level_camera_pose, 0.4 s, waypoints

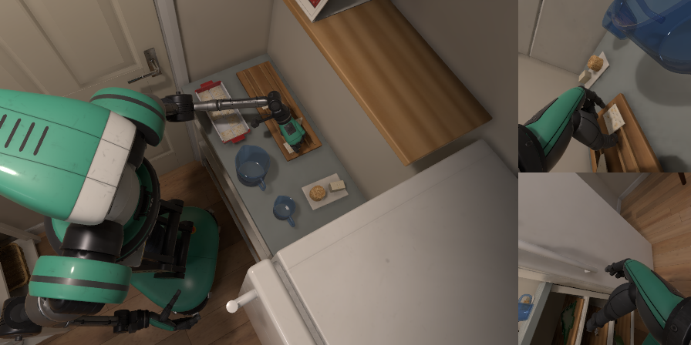R -163 1323 5, 74 11 66, 59 36 -72, 96, tips 15 -12 123, 21 106 124, 4 106 125, -13 107 122, -28 104 102. L 216 1205 606, 25 96 15, -51 0 86, 39, tips 15 -10 124, 15 -83 125, 6 -44 74, -10 -40 66, -21 -40 59. Base. Camera 2089, 7 93 37, 100 -7 0
R459831251574511566559536428096t500500500i500500500m500500500r500500500l500500500 L554801402525596515449500586039t500500500i500500500m500500500r500500500l500500500 B500500500

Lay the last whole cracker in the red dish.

L554805401525596514449500586030t500494500i500506500
